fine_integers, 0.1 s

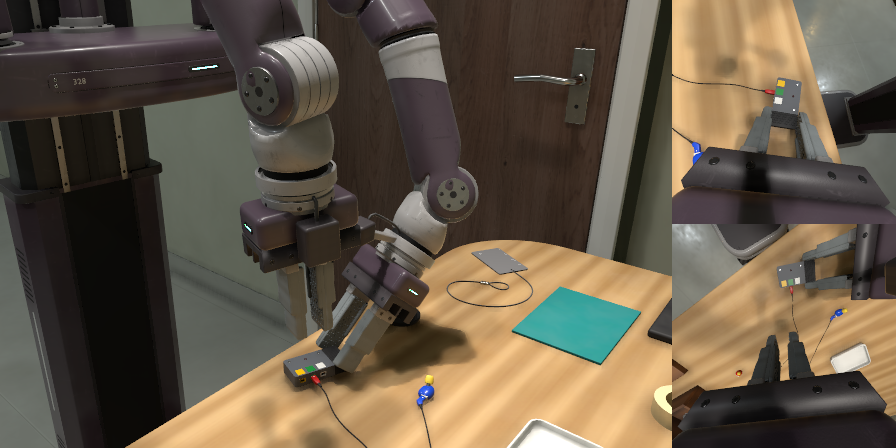R 490 -44 132, 1 7 -100, 26 96 7, 16. L 432 50 24, -17 -61 -77, -96 27 0, 35. Camera 875 -372 433, -67 64 -38, 69 73 0
48952,-4414,13163,-4105,-31113,-1050,1630,43182,5041,2371,15368,-20163,5527,3487

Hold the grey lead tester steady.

48982,-4563,13346,-4110,-31095,-990,1631,43144,5105,2323,15386,-20166,5538,0
